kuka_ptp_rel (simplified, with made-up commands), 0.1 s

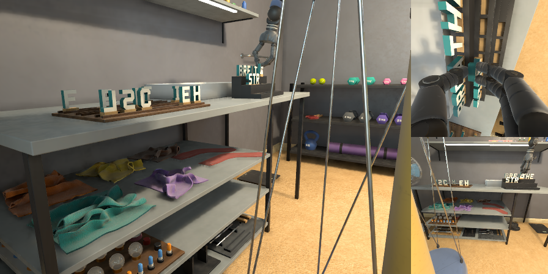R joints 95 80 -119 88 -53 2 -90, 669 -763 980, 21 4 -98, -97 -14 -22, 12, tips 0 -33 177, 15 1 172, -15 1 171. Torso joints 911. Base. Camera -118 645 906, 64 -74 -21, -76 -65 -2

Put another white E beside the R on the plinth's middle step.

PTP_REL {A1 -1.02, A2 -0.40, A3 -0.13, A4 -0.40, A5 1.14, A6 0.03, A7 0.08}
GRIP(0.0)
